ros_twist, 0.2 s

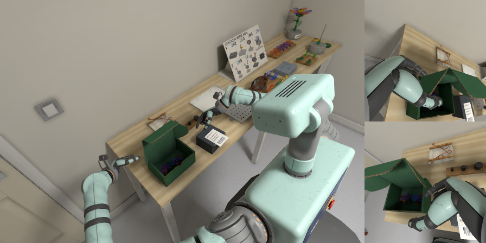R 464 -47 1019, -22 87 -45, 83 -8 -55, 36, tips 13 6 104, 13 72 105, 6 36 62. L 539 267 1024, -10 -97 -21, -81 -5 59, 36, tips 13 -6 105, 12 -73 105, 6 -37 62. Base. Camera 15 403 1698, 56 -43 -71, -67 -74 -8

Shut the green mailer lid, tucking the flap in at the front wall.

right_twist: {linear: {x: 0.124, y: -0.023, z: 0.030}, angular: {x: 0.37, y: 0.54, z: -0.24}}
right_gripper: {position: 0.036}
right_thumb: {thumb_x: 0.000, thumb_y: 0.000, thumb_z: 0.000}
right_index: {index_x: 0.000, index_y: 0.000, index_z: 0.000}
right_middle: {middle_x: 0.000, middle_y: 0.000, middle_z: 0.000}
left_twist: {linear: {x: 0.052, y: -0.021, z: 0.008}, angular: {x: -0.10, y: 0.50, z: 0.06}}
left_gripper: {position: 0.036}
left_thumb: {thumb_x: 0.000, thumb_y: 0.000, thumb_z: 0.000}
left_index: {index_x: 0.000, index_y: 0.000, index_z: 0.000}
left_middle: {middle_x: 0.000, middle_y: 0.000, middle_z: 0.000}
cmd_vel: {linear: {x: 0.000, y: 0.000}, angular: {z: 0.00}}
